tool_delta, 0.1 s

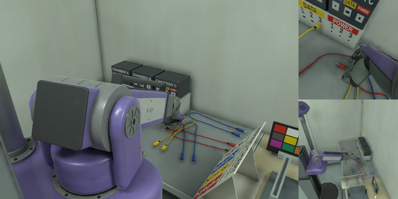R 76 643 965, -26 96 14, 57 4 82, 4, tips 18 31 104, 18 64 105, 6 36 87, -9 32 79, -18 33 70. Base. Camera 1423, -1 46 89, 100 2 0

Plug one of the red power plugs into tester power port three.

R503500520500500500500t500500500i500500500m500500500r500500500l500500500 B500500500
